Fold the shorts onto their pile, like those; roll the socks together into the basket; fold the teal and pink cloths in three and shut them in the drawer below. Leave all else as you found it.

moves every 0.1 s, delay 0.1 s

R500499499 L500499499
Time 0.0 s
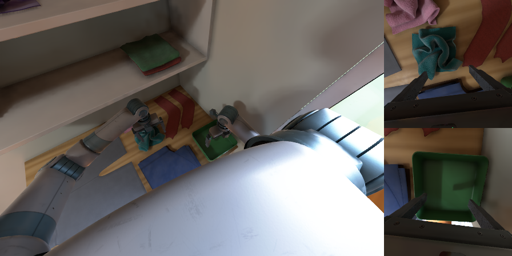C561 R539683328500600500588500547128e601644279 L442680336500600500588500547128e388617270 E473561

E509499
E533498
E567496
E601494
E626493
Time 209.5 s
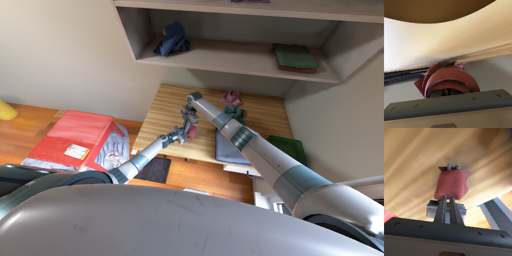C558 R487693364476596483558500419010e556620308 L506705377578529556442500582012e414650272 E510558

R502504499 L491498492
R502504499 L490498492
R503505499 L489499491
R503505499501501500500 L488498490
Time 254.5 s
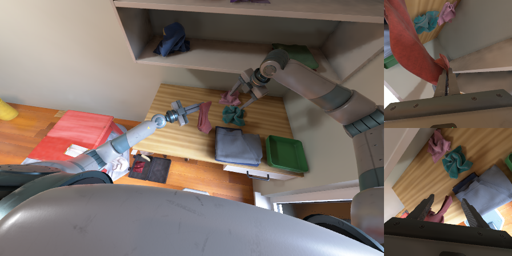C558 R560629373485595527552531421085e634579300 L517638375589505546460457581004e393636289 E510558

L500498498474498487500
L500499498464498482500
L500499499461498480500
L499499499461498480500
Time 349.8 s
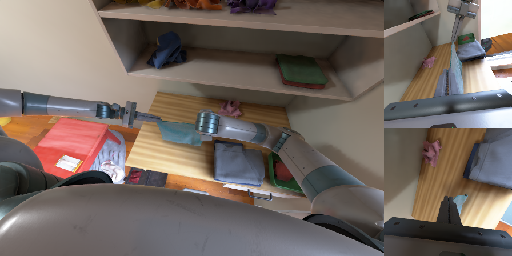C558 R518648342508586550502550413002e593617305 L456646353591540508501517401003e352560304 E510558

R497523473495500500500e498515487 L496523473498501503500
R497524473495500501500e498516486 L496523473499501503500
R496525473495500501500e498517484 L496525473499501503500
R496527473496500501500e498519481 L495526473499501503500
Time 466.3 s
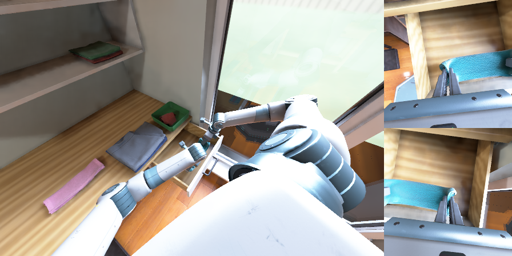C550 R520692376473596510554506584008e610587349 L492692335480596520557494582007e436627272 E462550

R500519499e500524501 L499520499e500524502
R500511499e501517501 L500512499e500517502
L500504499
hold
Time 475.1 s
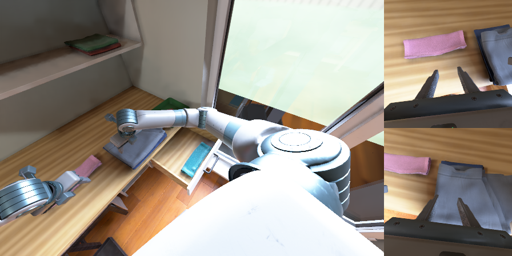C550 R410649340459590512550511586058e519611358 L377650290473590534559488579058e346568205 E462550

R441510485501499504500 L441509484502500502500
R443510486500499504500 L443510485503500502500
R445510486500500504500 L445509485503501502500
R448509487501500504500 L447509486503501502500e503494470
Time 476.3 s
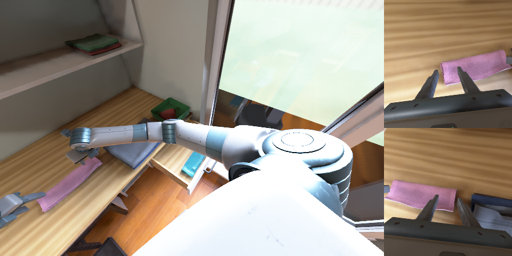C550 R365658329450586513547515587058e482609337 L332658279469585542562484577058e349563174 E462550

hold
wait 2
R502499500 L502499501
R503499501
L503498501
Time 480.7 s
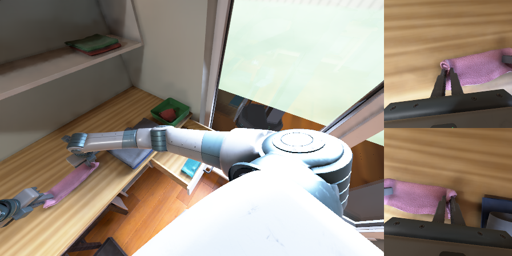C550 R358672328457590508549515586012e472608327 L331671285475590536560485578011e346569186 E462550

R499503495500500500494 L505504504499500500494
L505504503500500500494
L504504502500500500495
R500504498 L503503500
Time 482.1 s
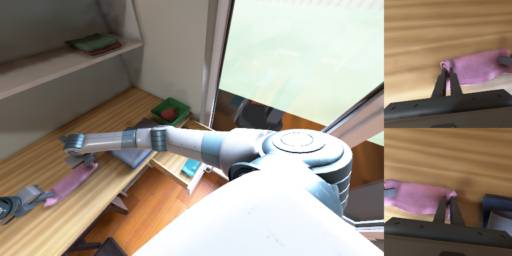C550 R359669326458590509550514586012e473608327 L334669285475590535560486579010e347568186 E462550

R511474497 L509474497
R511475498 L509476497499500500500
R509476497500501499500 L508477498
R508479498 L507480499499499500500
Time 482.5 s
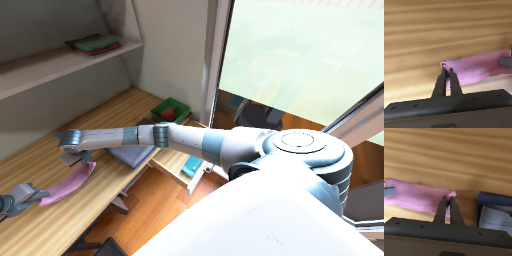C550 R363661325458590510550513586011e475607331 L336661284475591534560487579010e347565184 E462550

R508482498501501499500 L506483498499499500500
R506489499 L504489499
L502493499
hold
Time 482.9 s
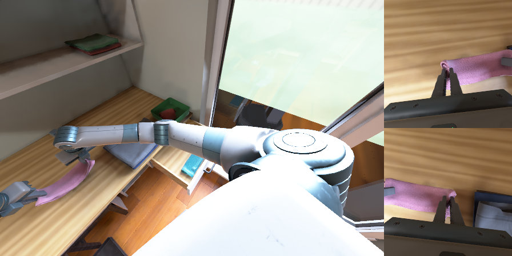C550 R365655324459591511551512585011e475606332 L338655284475591533560487579010e347563182 E462550

hold
hold
R512495500 L511495500e499496504
R523491501 L522491500
R535486501 L533486499499499501500
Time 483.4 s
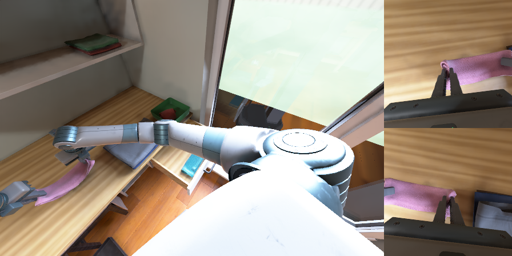C550 R365655324459591511551512585011e476606333 L338655284475591533560487579010e347563182 E462550

R541484501e525504522 L539484499
R545482501501500499500 L543481499
R548481501 L546481499
R551480502 L548480499
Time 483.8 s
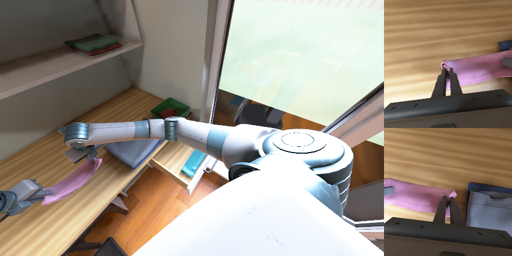C550 R378650325459590512551512585011e485608340 L350650284474591533559488580010e346561184 E462550

R553481503 L551481499499500501500
R554482505 L552482501e498499529
R554485506500500499500 L552485503499499501500e498501535
R553488508 L550488505e499500540
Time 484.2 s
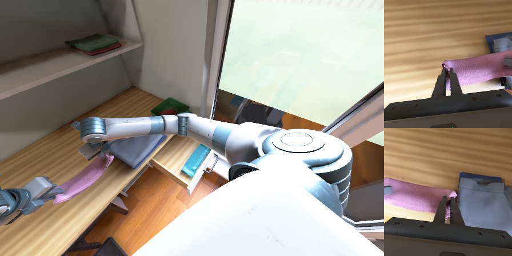C550 R395644326459590513551511585011e497610348 L367644284473591532559489580010e345562190 E462550

R551492510501501499500 L548492507499499501500
R549495513 L547495509
R549498516 L547498512
R550500519 L548500515
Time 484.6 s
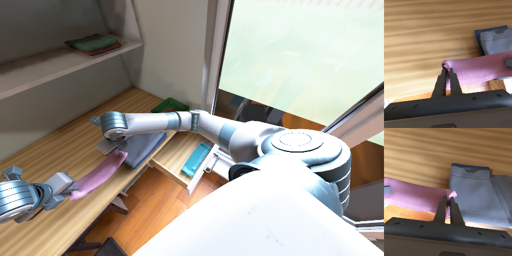C550 R412640329459590513551510585011e510611354 L384640286472591531559490580010e345562205 E462550

R551501521501500499500e549497516 L550501518e514512564
R552502523e553495516 L551502521e519512568
R553503525 L552502523499499501500e523511571
R554503527501501499500 L552503525
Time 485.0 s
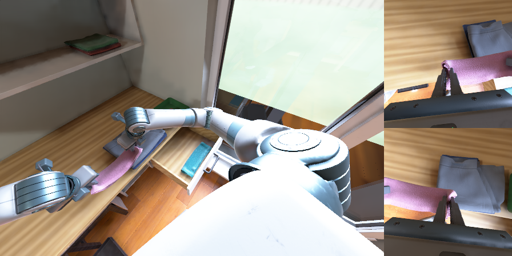C550 R429641335460591514551510585011e527611360 L400641292472591531559490580010e349567226 E462550

R554503529 L552503527
R553504530 L552505528499500500500
R551504531 L551505529499500500500e539512560
R549505533501500499500 L549505531
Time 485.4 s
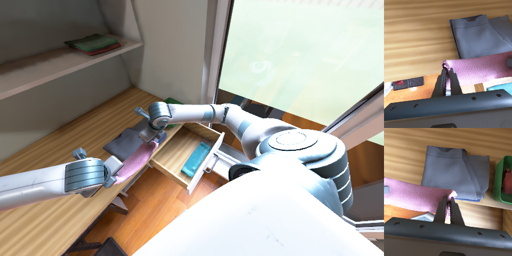C550 R449642346460591515552509585011e554608363 L420642303472591530558491581010e363574255 E462550

R547505534 L547505532499500501500
R545506535 L544506532
R543506535501501499500 L541507533e541508540
R541507537 L540508535e541507536
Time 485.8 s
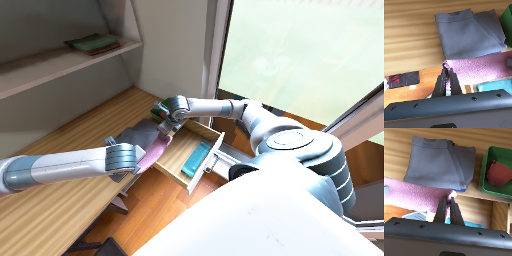C550 R463644356461591515552509585011e570603363 L435644313471591529558492581010e374576268 E462550

R540509539 L539510538500499500500e542506534
R541512544 L541513541e544509532
R543516546 L542516544e548510531
R543519548 L542519545499500500500e549512528
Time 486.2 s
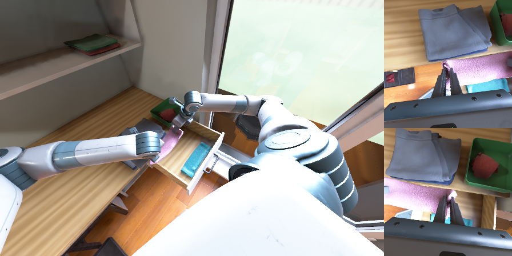C550 R477648369462591515552508585011e588596360 L449648326470591529557493582010e388579281 E462550

R542521546502501499500 L540522544e550512525
R538522542 L535524541e547513520
R532524536 L530525536e543513516
R525525528 L522526527
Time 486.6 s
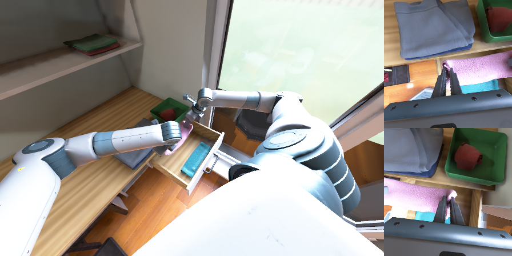C550 R491655385462591516553507585011e600588356 L463655342470591527557494582010e405583290 E462550

R517526519 L515527518
R509527511 L507529509500500500500
R504530504 L501532504
R500533501 L498535500e509518496
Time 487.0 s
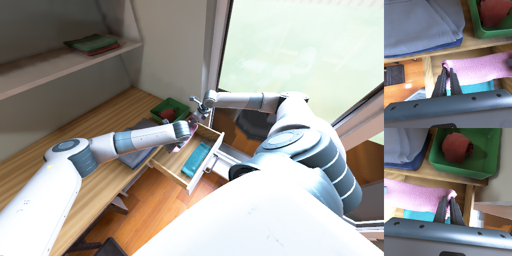C550 R498665393462591516553507585011e603588354 L470664350470591528557494582010e415588292 E462550

R500537499 L497538499e509519495
R499539499 L497541499e510520495
R500541499 L497542499
R499539500 L497541499
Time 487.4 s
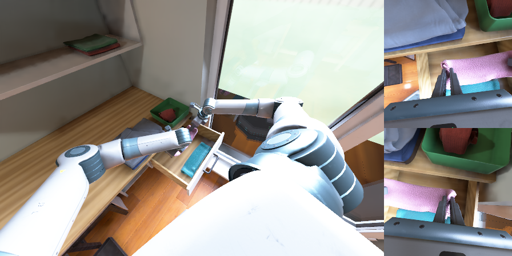C550 R498677394462591516553507585011e601594353 L470677350470591528557494582010e418594291 E462550

R499537500 L497538498
R499532499 L497534498
R500526499 L497529498
R501516499 L497518499e507508498
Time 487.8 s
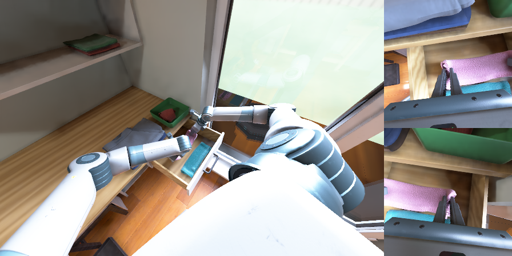C550 R498691394462591516553507585011e597601351 L470690350470591528557494582010e422602288 E462550

hold
R500501500 L497502499
hold
hold
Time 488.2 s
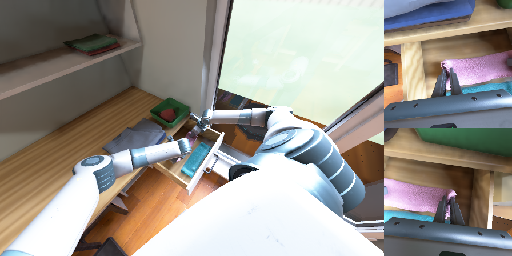C550 R498695394462591516553507585011e596603351 L470695350470591528557494582010e423604287 E462550

hold
R500502499501500499500 L497504498499500500500
R500506499500500498500 L497508498498500499500
R500511499500500497500 L496513498
R499513499500500496500 L496516499498500499500
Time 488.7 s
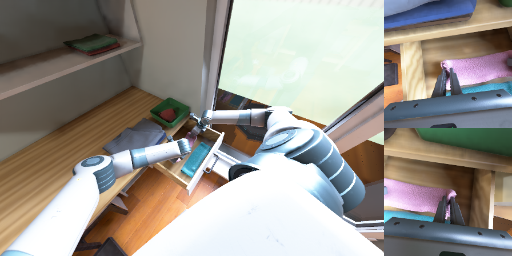C550 R498697394463591517553506585011e596604351 L469696350471592527557494582010e423604287 E462550

R499515499500501496500 L496518499497500499500
R499516499500501497500 L496519499497500498500
R500516498499501497500 L496518498497500498500
R500515498499500497500 L496517498498499498500
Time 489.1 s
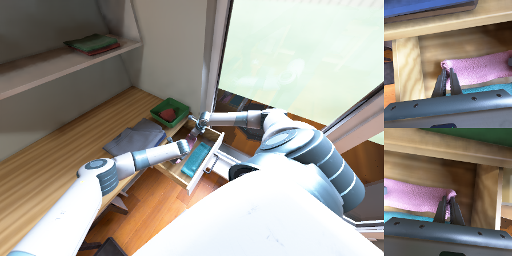C550 R498702394467593516554505584011e592607350 L469702350472593525557495582010e425607286 E462550

R500513498499500497500 L496515498498500498500e506505499
R499511499500500497500 L496513498498500499500
R500507499 L496508499498500499500
hold
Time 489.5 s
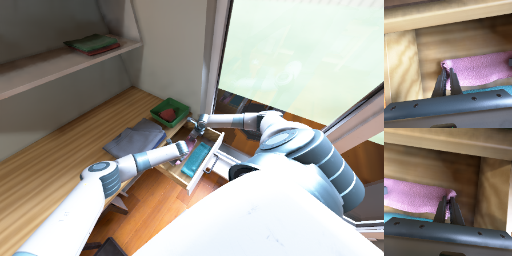C550 R497708393470594515554504584011e588611350 L469708350475594522557496582010e427610285 E462550

L498501499
hold
hold
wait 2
R500498500500500499510 L499498497500500500510
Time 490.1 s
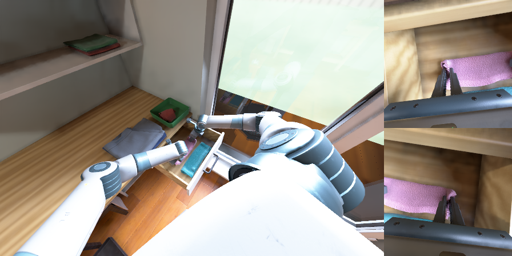C550 R497709393470594515554504584011e588611350 L468709350475594521557496582010e427610285 E462550

R501497501500500499519 L498497496500500500520
R501496502 L498496496
R502495502500500500529 L498495496500500500510
R502494503 L498494496
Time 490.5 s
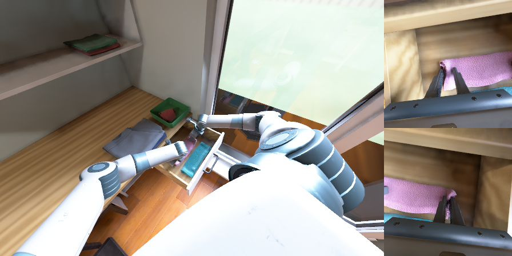C550 R498708394471595515554504584011e588611350 L468709350475594521557496582030e426610284 E462550

R503493503500501500524 L499494495501500500510
R502493502 L499493495
R502492502 L499492495
R502489501 L499488496
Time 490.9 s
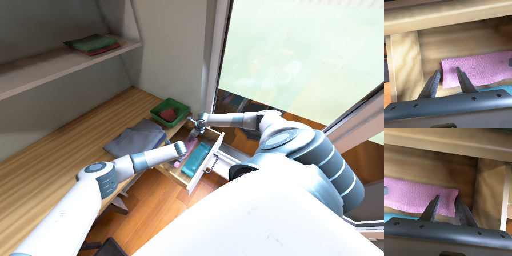C550 R499706395471595515555504584050e589609351 L467707348475594522557496582050e423609284 E462550

R502484500e504490505 L500485496
R503478499 L501478496
R503473498 L502473496
R504468498 L503468496e493483508
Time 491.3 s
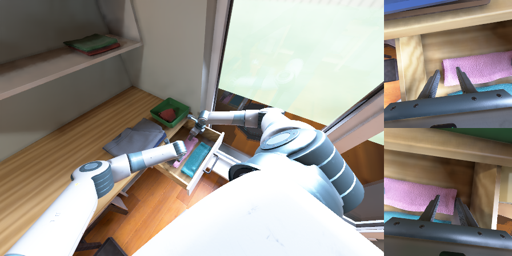C550 R500701396471595515555504584050e592605352 L467701347475594522557495582050e420606285 E462550

R503466497 L503467495
R504465497 L502465496
R504467496 L503467496
R504470497 L502470497
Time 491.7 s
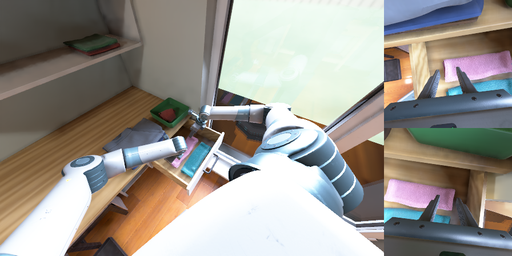C550 R501691395471595515555503584050e594600353 L468691346475594522557495582050e417602286 E462550

R503475497 L502476496
R502483499 L501484497
hold
L500497499
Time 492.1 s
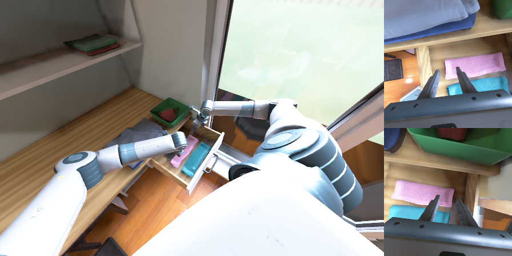C550 R502682395471595515555504584050e598595354 L469682345475594522557496582050e415598288 E462550

hold
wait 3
R499499498
L499499498
R499498498
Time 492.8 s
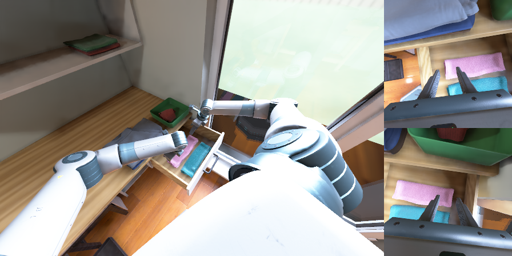C550 R502682395471595515555504584050e598595354 L469682345475594522557496582050e415598288 E462550

R499498498
hold
hold
R502493495501500502490 L498487496500500500510e497491503
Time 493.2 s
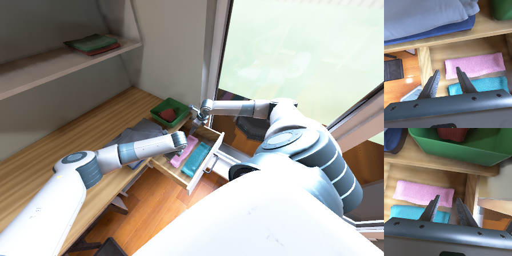C550 R502681395471595515555504584050e598596354 L469682345475594522557496582050e415598288 E462550

R504486491502500503500 L496475494e491484504
R507479486503501504500 L494460492e486477505
R508475483503501504500 L492453490e484476504
R510475480503501504500 L491449488501500501500e483474503
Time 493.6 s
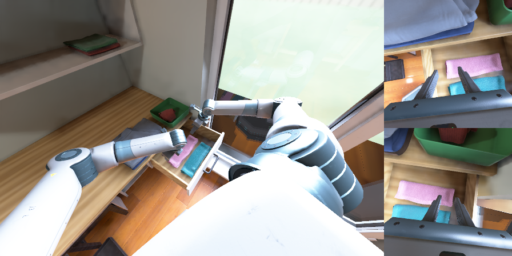C550 R503677392468593517555504583040e603591352 L468673344475594522557495582060e410591289 E462550

R510475479503501504500 L490450487e483474502
R511480478503501504500 L489457486e484477501
R513484477503502505460 L487465485500499501540
R516491475504502505500 L484475483500500500540
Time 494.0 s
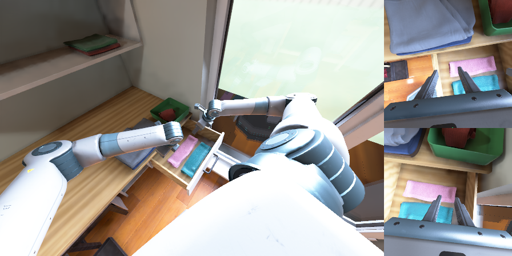C550 R507669385464591521556503583040e611584350 L464657340475594523557495582060e403583289 E462550

R518495472505503506500 L480482483501500500540
R521498467506503506500 L472488481501500500511
R525499463506504506500 L465490480
R529500459506504507500 L457490479501500500500e460489476
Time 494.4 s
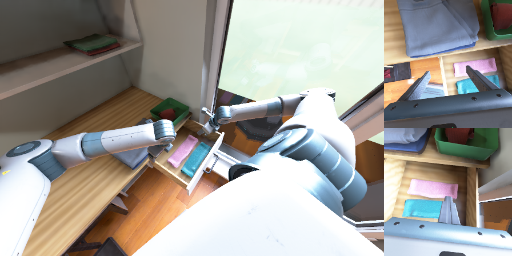C550 R512668377459587527559502581000e618578346 L458651335475594524557494582110e397581286 E462550

R531500457506503507500 L452491478e456488471
R532501455506503507500 L447492476502500500500e453488465
R531501455507503506500 L444493474e453490460
R530501457507504506500 L442493473501500501500e452490455
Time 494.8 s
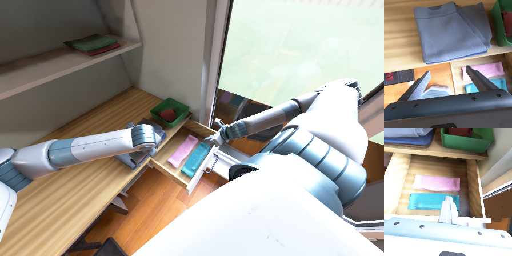C550 R523668363454581535562501578000e625567341 L442648328475593526557493582110e382577276 E462550

R527501459507504507500 L442494472501501501500e454490451
R524501464506504507500 L442496470e457490448
R519502467506503507500 L444496469501500500500e459488445
R512502474506503507500 L447497468501500500500e463488444
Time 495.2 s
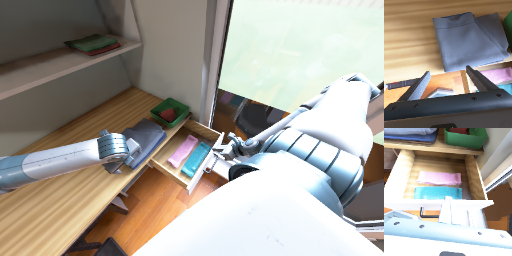C550 R533669349450575544566500575000e628563339 L422646318475593528558492581110e365574259 E462550

R506504480507503507500 L451497467501500500518
R500507486506503505500 L455499464502500500500
R497512490505502504500 L456499461502500501500
R494518492503502503500 L456500458e476493433
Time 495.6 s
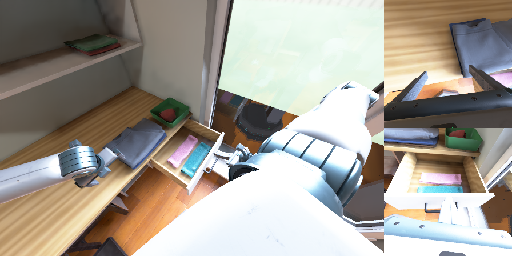C550 R537671342446567551568500573000e629569336 L405645307475592529558490581128e353570239 E462550

R494524493503502503500 L456499456501501501500e480491430
R494527494503502503500 L457499456502501501500e484489428
R495528494503501503500 L460499457e488490428
R496526495503501503500 L464500461502500500500e493491433
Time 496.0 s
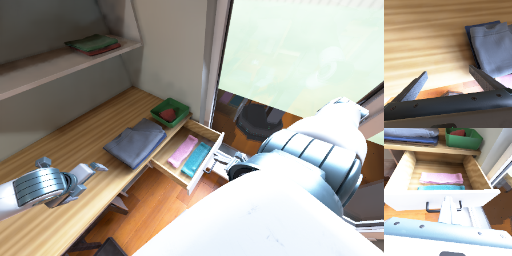C550 R535680339444562555570500571000e630584330 L388645291474591532559489580128e345567208 E462550

R496522496503501503500 L470499468502500500500e497491444
R497514497 L481500479e499494464
L491499490e500497484
Le500501496
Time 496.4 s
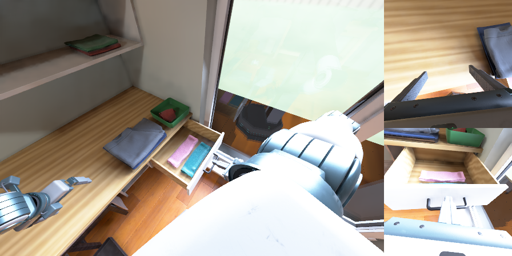C550 R533687339443559557571500571000e629592327 L378645281474590534559487579128e344565193 E462550

hold
hold
R497499502
R494499504
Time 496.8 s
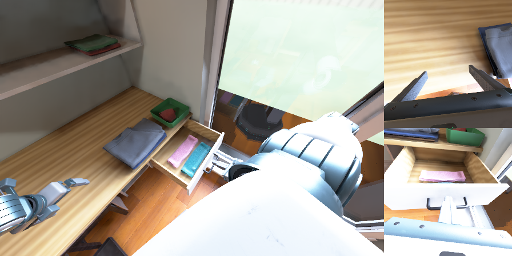C550 R533687338443559557571500570000e629591326 L378645281474590534559487579128e345565193 E462550

R492499506
R491499505
R491499506
R490499506
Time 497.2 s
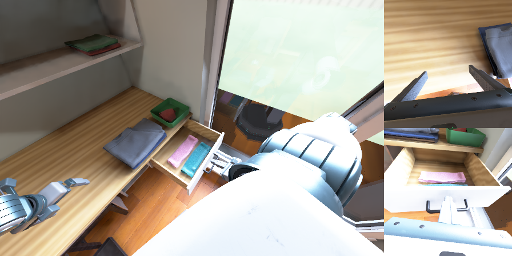C550 R531687340443559557571500571000e629592327 L378645281474590534559487579128e345565193 E462550

R488499508e493507505
R485499509
R479499513
R473499518
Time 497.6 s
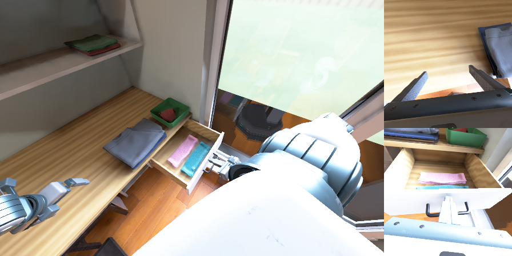C550 R527687342443559557571500570000e627594328 L378645281474590534559487579128e344565193 E462550

R471500519
R471500519
R472500519
R472500518
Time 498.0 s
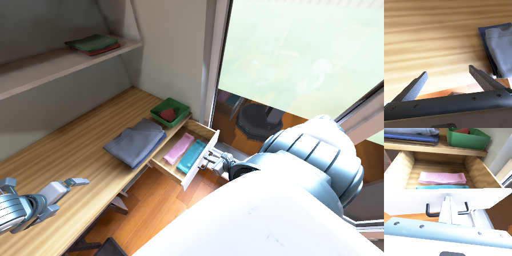C550 R519687348443559557571500570000e624598330 L378645281474590534559487579128e344565193 E462550

R472500518
R472500519
R472500519
R472500519e482515508
